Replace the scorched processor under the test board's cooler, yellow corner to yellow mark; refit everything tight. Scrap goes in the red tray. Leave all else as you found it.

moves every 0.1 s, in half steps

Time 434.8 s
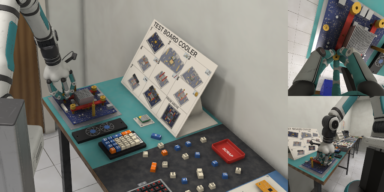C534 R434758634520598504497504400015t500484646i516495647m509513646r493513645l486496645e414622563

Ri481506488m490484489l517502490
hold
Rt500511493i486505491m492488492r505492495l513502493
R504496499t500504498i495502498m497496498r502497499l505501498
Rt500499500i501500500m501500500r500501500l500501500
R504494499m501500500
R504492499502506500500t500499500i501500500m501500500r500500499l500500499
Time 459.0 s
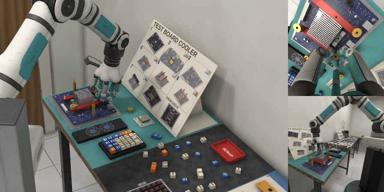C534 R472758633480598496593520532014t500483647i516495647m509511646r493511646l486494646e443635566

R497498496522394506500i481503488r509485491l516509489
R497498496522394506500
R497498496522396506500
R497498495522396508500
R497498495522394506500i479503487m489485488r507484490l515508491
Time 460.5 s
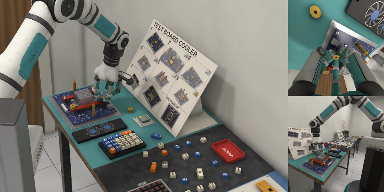C534 R472758633480598496402480496015t500485646i515496646m509513647r490512648l486496646e443635566

R499498496520408506500i481502489m488482486r513483487l516506491
R499500496515426505500
R500500498509454502500
R500498498
R500498498500496502500i483501490m490482487l517508489
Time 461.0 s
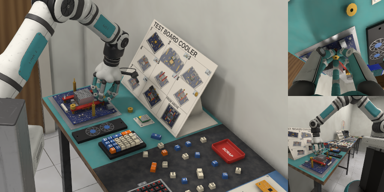C534 R472758633480598496426482435015t500484646i514497646m508513647r490513648l485495647e443635566

Rt500510495i486499493m492485490r511486490l513507492
Rt500509496i488499494m493486491r510487491l511506493
Rt500508496i489500495m494487492r509488492l510505494
Rt500504498i495500498m497494497r504494497l505502498
R500498498t500500499i500501500m499500500r499500500l501500500
R500496498i500500499m500501500l499500500
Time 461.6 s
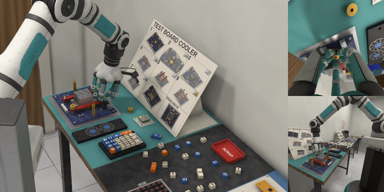C534 R472758633480598496426482435017t500483646i515496646m509514648r490514649l484495647e443635566

R500494498t500499499i500500499r500500499
R500492498496516499500t500499500i500499499m500500499r500500499l499500499
R500490498491540498500t500498500i501499500m501501499r499501499l499500499
R500490498487566497500t500496500i504498500m503503499r498503499l496499499
R500494498483588495500t500497500l497499500
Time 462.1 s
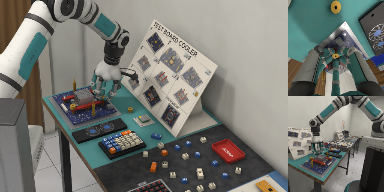C534 R472756632480598496408479467023t500479646i518495645m511516647r488516648l481494646e443634565

R500498498479600496500t500499500i502499500m503503500r498503500
R500498498479604496500
R500498498478604494500i501499501r500501499
R500498498478602494500t500500501
R498498498478602494500m500499500
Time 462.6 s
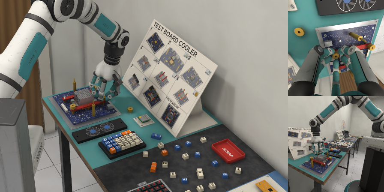C534 R472756632480598496420486559027t500479647i520494646m513518647r487518647l479494647e443634565

R500498498479604496500t500499500
R500498498479604496500
R500498498478604494500
R500498498478602494500
R500498498479602496500
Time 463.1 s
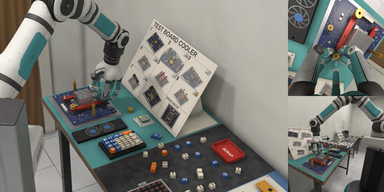C534 R472756632480598496493503600027t500478646i520494646m513517647r487518647l479494647e443634565

R500498498479604496500
R500498498478604494500
R500498498478602494500
R498498498479602496500
R500498498479604496500
